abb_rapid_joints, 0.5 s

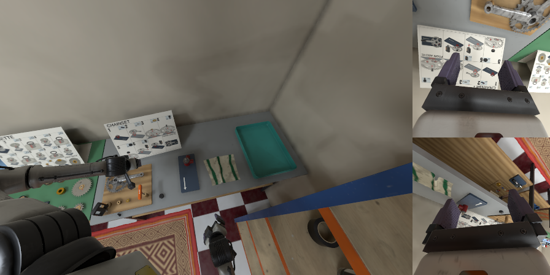R joints -11 15 -51 110 -1 -63 -42, 238 16 129, 30 36 -88, -94 -2 -33, 94. L joints -64 67 17 126 20 -63 96, 212 525 248, 22 36 -90, -79 61 5, 75. Torso joints 632. Base. Head 35 57. Camera 217 40 948, 44 31 -84, 58 -81 0
T_ROB_R: MoveAbsJ [-10.9,15.0,-51.4,109.8,-0.9,-63.1,-41.6], vmax, fine, tool0;
T_ROB_R: g_MoveTo 94.0;
T_ROB_L: MoveAbsJ [-64.4,66.9,17.5,126.2,19.8,-63.1,96.4], vmax, fine, tool0;
T_ROB_L: g_MoveTo 75.0;
Set_torso [632.5];
Set_base [0.0,0.0,0.0];
Set_head [35.5,57.3];

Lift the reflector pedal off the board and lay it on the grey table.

T_ROB_R: MoveAbsJ [-10.9,14.9,-51.4,109.5,-1.0,-62.9,-41.6], vmax, fine, tool0;
T_ROB_L: MoveAbsJ [-66.8,46.7,28.1,126.5,21.9,-67.1,35.7], vmax, fine, tool0;
Set_torso [633.9];
Set_base [0.1,0.1,0.0];
Set_head [35.6,57.3];
